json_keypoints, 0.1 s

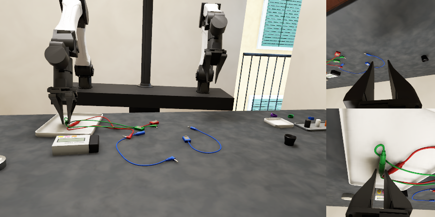R 516 -244 843, 45 10 -89, -18 98 2, 16. L 340 265 967, 53 -7 -85, 12 99 -1, 27. Camera 1258 19 1109, -96 6 -28, 5 100 5
{"right": {"points": [462.1, -256.8, 949.4, 519.0, -261.7, 842.3, 512.5, -226.7, 843.2]}, "left": {"points": [276.8, 273.6, 1068.5, 343.3, 288.3, 966.9, 337.5, 241.2, 967.4]}}

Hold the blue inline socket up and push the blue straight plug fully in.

{"right": {"points": [459.3, -257.3, 953.6, 512.6, -262.7, 844.7, 506.1, -227.7, 845.7]}, "left": {"points": [295.1, 269.8, 1075.9, 362.9, 281.8, 974.8, 355.4, 235.0, 975.3]}}
